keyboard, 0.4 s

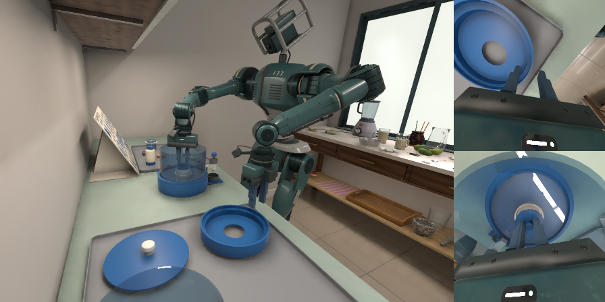R -158 307 826, 0 100 0, -100 0 1, 18. L 110 325 588, 0 100 0, 74 0 67, 36. Base. Camera 407, 2 28 96, 100 -6 0

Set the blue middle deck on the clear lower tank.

R> a5 r37 w9 z11 L> a1 f8 w1
